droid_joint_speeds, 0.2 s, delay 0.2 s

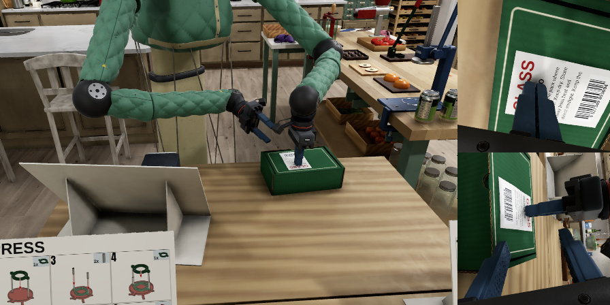R joints 44 38 -96 120 -34 -84 9, 624 -55 922, 95 4 -29, 29 0 96, 55. L joints 52 17 -72 85 53 -90 -57, 767 -54 875, 0 0 -100, -88 47 0, 1. Torso joints 875. Base. Camera 1410 -792 1449, -71 51 -49, 59 81 -2

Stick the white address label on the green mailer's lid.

[0.01, 0.22, 0.00, 0.25, -0.02, 0.00, -0.01, 0.27, -0.04, 0.14, -0.07, 0.23, 0.01, 0.02, 0.11, 0.71, -0.002, 0.000, 0.000, 0.00]
